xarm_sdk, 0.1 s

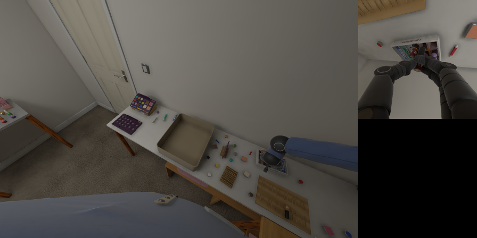R 643 -488 127, 41 -45 -80, 48 85 -23, 2, tips 0 -14 176, 15 3 173, -15 19 179. Base. Camera 130 16 967, 61 22 -76, 33 -95 -1
arm.set_servo_cartesian([642.6, -488.4, 126.7, -163.8, 33.9, 159.8])
arm.set_gripper_position(13)
arm.move_thumb(0.0, -13.6, 175.5)
arm.move_index(15.2, 3.0, 173.3)
arm.move_middle(-15.2, 19.5, 178.8)
base.move(0.0, 0.0, 0.0)

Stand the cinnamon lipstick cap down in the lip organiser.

arm.set_servo_cartesian([647.0, -488.2, 120.8, -164.1, 36.7, 159.8])
arm.set_gripper_position(1)
arm.move_thumb(0.0, -4.1, 171.5)
arm.move_index(15.2, 4.6, 173.7)
arm.move_middle(-15.2, 2.5, 172.3)
